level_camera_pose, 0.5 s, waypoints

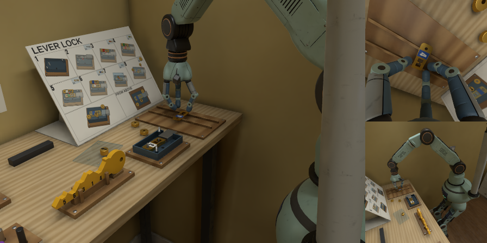R -18 393 977, -1 100 0, -86 -1 52, 27, tips 0 -41 147, 10 6 147, -11 6 147. Base. Camera 442, 0 42 91, 100 0 0
R496598494499600500414499552027t500500500i500500500m500500500 B500500500

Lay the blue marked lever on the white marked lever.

R495604494499600500411499545027m501500499
